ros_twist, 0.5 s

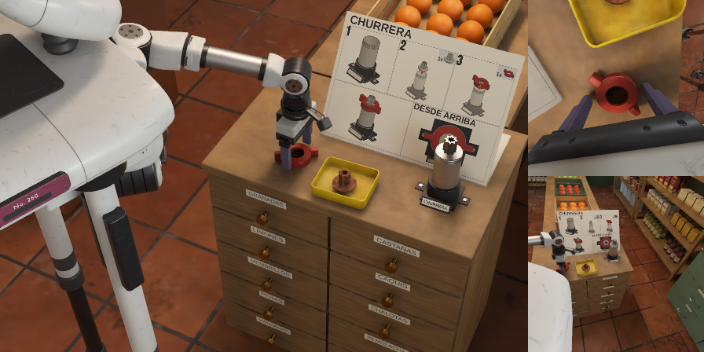R 697 67 773, 0 1 -100, -94 -35 0, 90. Camera -232 -1019 2099, 43 57 -70, 77 -64 -4

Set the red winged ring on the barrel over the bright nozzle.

twist: {linear: {x: 0.000, y: -0.001, z: -0.010}, angular: {x: 0.00, y: 0.00, z: 0.00}}
gripper: {position: 0.057}
